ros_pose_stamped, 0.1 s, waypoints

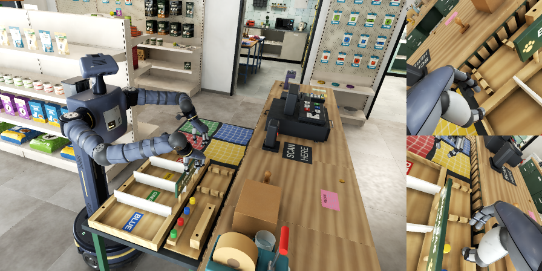R 680 -155 227, 0 0 -100, 34 94 0, 44, tips 14 17 124, 24 76 126, 6 76 125, -10 40 66, -21 39 60. L 583 149 178, -1 0 -100, -99 12 1, 30, tips 15 -24 125, 24 -69 126, 6 -69 126, -10 -40 66, -21 -39 60. Base. Camera 1057 -1025 929, -31 82 -49, 92 39 5
right_pose: {position: {x: 0.6802, y: -0.1550, z: 0.2271}, orientation: {x: 0.174, y: 0.985, z: 0.002, w: 0.001}}
right_gripper: {position: 0.0440}
right_thumb: {thumb_x: 0.0144, thumb_y: 0.0171, thumb_z: 0.1241}
right_index: {index_x: 0.0239, index_y: 0.0761, index_z: 0.1257}
right_middle: {middle_x: 0.0061, middle_y: 0.0761, middle_z: 0.1253}
right_ring: {ring_x: -0.0097, ring_y: 0.0398, ring_z: 0.0659}
right_little: {little_x: -0.0214, little_y: 0.0391, little_z: 0.0598}
left_pose: {position: {x: 0.5833, y: 0.1488, z: 0.1779}, orientation: {x: 0.663, y: -0.749, z: -0.002, w: 0.002}}
left_gripper: {position: 0.0296}
left_thumb: {thumb_x: 0.0150, thumb_y: -0.0245, thumb_z: 0.1246}
left_index: {index_x: 0.0238, index_y: -0.0689, index_z: 0.1261}
left_middle: {middle_x: 0.0063, middle_y: -0.0692, middle_z: 0.1257}
left_ring: {ring_x: -0.0097, ring_y: -0.0399, ring_z: 0.0657}
left_little: {little_x: -0.0211, little_y: -0.0395, little_z: 0.0596}
base: {forward: 0.0000, left: 0.0000, turn_left: 0.000}

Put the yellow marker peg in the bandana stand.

right_pose: {position: {x: 0.6887, y: -0.1597, z: 0.1895}, orientation: {x: 0.140, y: 0.990, z: 0.001, w: -0.002}}
right_gripper: {position: 0.0439}
right_thumb: {thumb_x: 0.0145, thumb_y: 0.0170, thumb_z: 0.1241}
right_index: {index_x: 0.0239, index_y: 0.0762, index_z: 0.1257}
right_middle: {middle_x: 0.0061, middle_y: 0.0759, middle_z: 0.1252}
right_ring: {ring_x: -0.0098, ring_y: 0.0399, ring_z: 0.0661}
right_little: {little_x: -0.0213, little_y: 0.0391, little_z: 0.0598}
left_pose: {position: {x: 0.5835, y: 0.1495, z: 0.1776}, orientation: {x: 0.660, y: -0.751, z: -0.001, w: 0.002}}
left_gripper: {position: 0.0295}
left_thumb: {thumb_x: 0.0152, thumb_y: -0.0249, thumb_z: 0.1246}
left_index: {index_x: 0.0238, index_y: -0.0684, index_z: 0.1261}
left_middle: {middle_x: 0.0063, middle_y: -0.0688, middle_z: 0.1257}
left_ring: {ring_x: -0.0097, ring_y: -0.0408, ring_z: 0.0654}
left_little: {little_x: -0.0218, little_y: -0.0395, little_z: 0.0592}
base: {forward: 0.0000, left: 0.0000, turn_left: 0.001}
